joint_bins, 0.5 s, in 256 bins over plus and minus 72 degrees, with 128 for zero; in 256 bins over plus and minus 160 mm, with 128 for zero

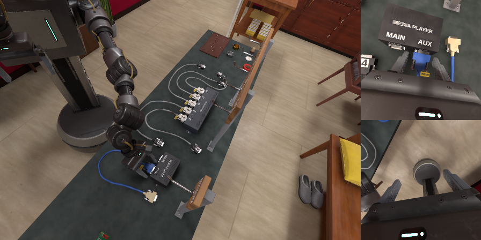R joints 156 -9 -135 91 -24 63 -157, 457 16 311, 0 0 -100, 0 -100 0, 110. L joints 76 9 -46 32 -51 -66 106, 813 283 28, 47 35 -81, 59 -81 -1, 62. Torso joints 630. Camera 1010 230 742, -43 33 -84, 42 90 13

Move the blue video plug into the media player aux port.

128 128 128 128 128 128 128 255 132 126 149 141 88 105 155 143 127
